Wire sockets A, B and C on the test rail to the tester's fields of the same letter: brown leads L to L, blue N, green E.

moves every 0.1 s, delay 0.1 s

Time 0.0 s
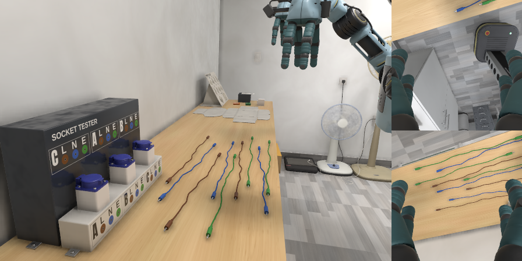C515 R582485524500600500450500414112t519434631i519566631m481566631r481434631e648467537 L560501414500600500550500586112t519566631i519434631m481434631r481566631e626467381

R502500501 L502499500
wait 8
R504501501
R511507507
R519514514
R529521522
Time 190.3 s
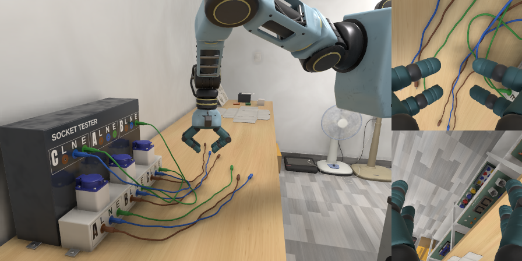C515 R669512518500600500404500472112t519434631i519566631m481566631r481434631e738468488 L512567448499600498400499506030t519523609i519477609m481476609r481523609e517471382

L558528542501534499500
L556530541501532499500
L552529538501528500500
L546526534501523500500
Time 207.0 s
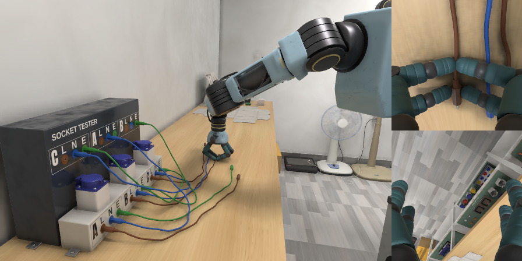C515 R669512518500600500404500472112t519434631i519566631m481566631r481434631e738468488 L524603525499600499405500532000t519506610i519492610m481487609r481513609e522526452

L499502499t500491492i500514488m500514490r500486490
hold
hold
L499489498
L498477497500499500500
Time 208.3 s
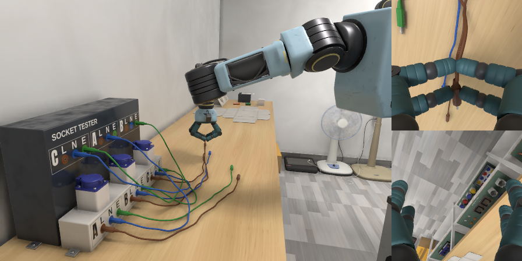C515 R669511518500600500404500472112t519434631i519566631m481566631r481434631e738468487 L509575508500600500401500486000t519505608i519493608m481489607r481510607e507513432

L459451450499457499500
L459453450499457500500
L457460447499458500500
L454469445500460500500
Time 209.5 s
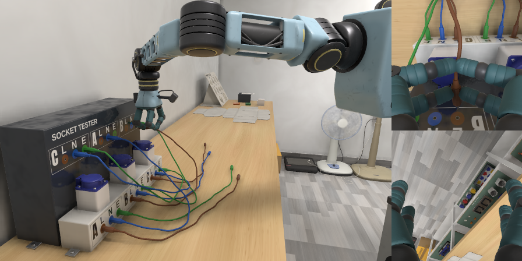C515 R669511518500600500404500472112t519434631i519566631m481566631r481434631e738468488 L466556464500600500473500404000t519505608i519493608m481489607r481510607e505486400

hold
L501499499
hold
hold
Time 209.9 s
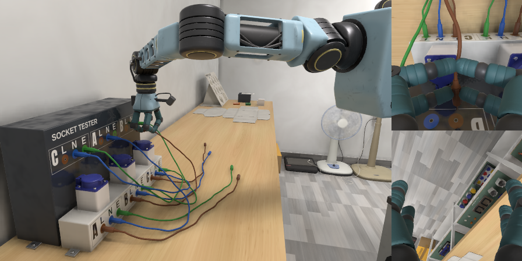C515 R669511518500600500404500472112t519434631i519566631m481566631r481434631e738468488 L464558464500600500473500404000t519505608i519493608m481489607r481510607e505487401

L497498502500501500500
L493497503500502499500
L490496504
L489496503
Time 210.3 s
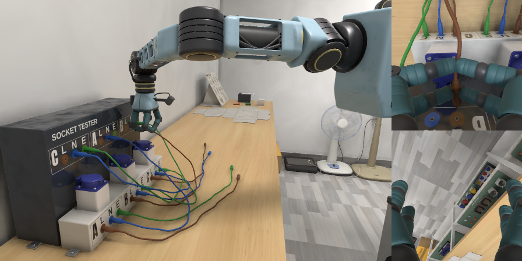C515 R669511518500600500404500472112t519434631i519566631m481566631r481434631e738468488 L463558464500600500472500404000t519505608i519493608m481489607r481510607e505488402

L491498502
L494499501
L495499501
L496499501
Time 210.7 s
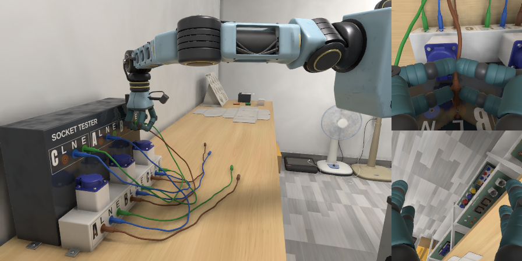C515 R669511518500600500404500472112t519434631i519566631m481566631r481434631e738468488 L459557466501600500471500404000t519505608i519493608m481489607r481510607e504491404

L496499501
L497499500
L498499500
hold
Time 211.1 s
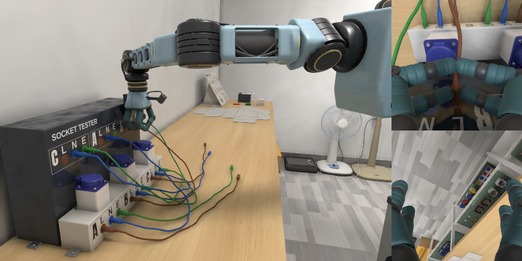C515 R669511518500600500404500472112t519434631i519566631m481566631r481434631e738468488 L458557466501600500471500404000t519505608i519493608m481489607r481510607e504492406

hold
hold
Lt500490492i500515487m500514489r500486489
Lt500486488i500520479m500520482r500481482
L499500500t500486487i500521478m500520481r500480481
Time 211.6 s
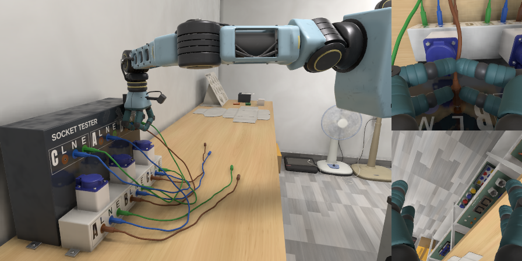C515 R669511518500600500404500472112t519434631i519566631m481566631r481434631e738468488 L458557466501600500471500404000t519505608i519493608m481489607r481510607e504492406

L498500500t500486486i500521477m500520480r500480480
L496501501
L495501501
L493501501
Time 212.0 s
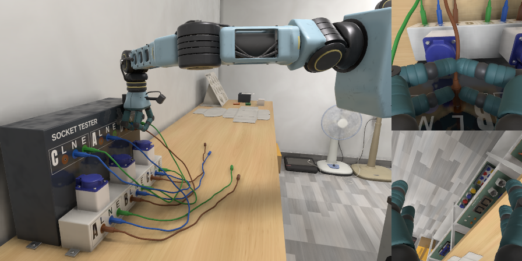C515 R669511518500600500404500472112t519434631i519566631m481566631r481434631e738468488 L457557466501600500471500404000t519505608i519493608m481490607r481510607e504493407

L493501501
L492501501
L493501501
L494501501
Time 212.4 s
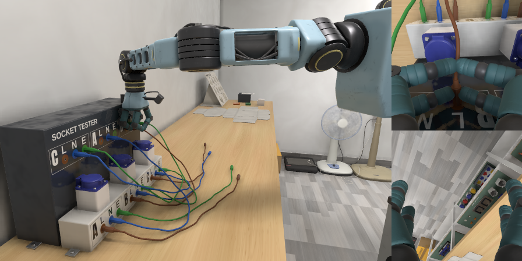C515 R669512518500600500404500472112t519434631i519566631m481566631r481434631e738468488 L456557467501600500471500404000t519505608i519493608m481490607r481510607e503494408

L493501501
hold
hold
L497501500
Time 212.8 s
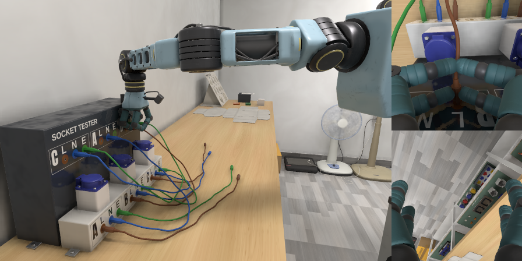C515 R670512518500600500404500472112t519434631i519566631m481566631r481434631e738468488 L455557467500600500471500404000t519505608i519493608m481490607r481510607e503495409

L501502499i500521478m500519482r500481482
L503501499
L505501499i500521477r500481481
L502501499
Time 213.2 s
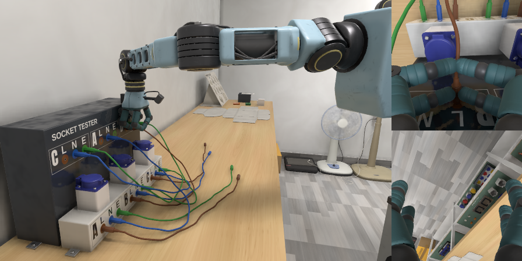C515 R669512518500600500404500472112t519434631i519566631m481566631r481434631e738468488 L455557467500600500472500404000t519505608i519493608m481491607r481509607e503494408

L499502500500501499500
hold
hold
hold
